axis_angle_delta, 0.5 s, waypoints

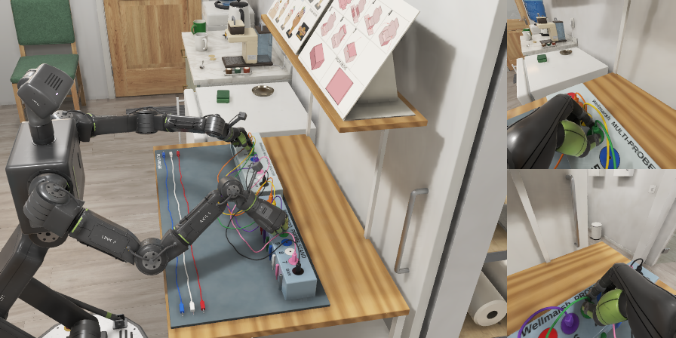R 708 -230 119, 46 36 -82, 62 -78 0, 0, tips 16 38 124, 17 53 126, 6 43 68, -10 41 60, -21 40 54. L 706 262 98, 56 -15 -81, -26 -97 0, 0, tips 16 -37 124, 16 -57 126, 7 -45 63, -10 -42 57, -22 -41 52. Base. Camera 342 -1471 1148, 18 82 -54, 98 -20 2

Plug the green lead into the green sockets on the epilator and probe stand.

right position: -0.2 -0.1 -0.3; rotation: -0.13 0.99 -0.11 0.5; gripper: 0.0; thumb: -0.1 0.5 -0.1; index: 0.1 -0.8 -0.2; middle: 0.0 0.0 0.0; ring: 0.0 0.0 0.0; little: 0.0 0.0 0.0
left position: 0.1 -0.1 1.6; rotation: -0.24 0.96 -0.13 0.5; gripper: 0.6; thumb: -0.1 0.4 0.0; index: 0.0 -0.4 0.0; middle: 0.0 0.1 0.9; ring: 0.0 0.2 0.7; little: 0.1 0.2 0.6
base: 0.0 0.0 0.0
